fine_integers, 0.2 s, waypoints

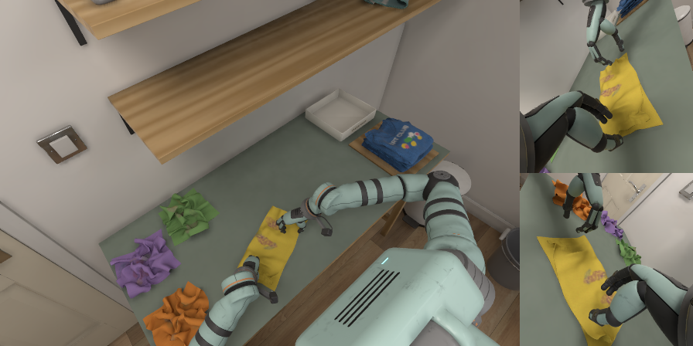R 455 -186 850, 0 0 -100, 71 71 0, 36, tips 12 15 105, 18 64 105, 3 64 105. L 420 -5 843, 0 1 -100, -74 67 0, 30, tips 13 -18 105, 18 -60 105, 4 -61 105. Base. Camera 131 127 1720, 52 -34 -78, -62 -78 -7
45527,-18569,85013,11979,29004,-14,3589,1244,1522,10451,1773,6354,10521,346,6387,10498,41956,-540,84274,-12737,28673,75,3025,1275,-1773,10456,1779,-6018,10530,376,-6099,10535,0,0,0

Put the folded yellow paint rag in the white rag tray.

44521,-16541,85150,14383,27968,11,3617,1257,1494,10452,1770,6361,10518,349,6345,10494,42948,111,84553,-10791,29501,-38,3053,1278,-1784,10457,1780,-6092,10529,374,-6143,10527,-6,13,1
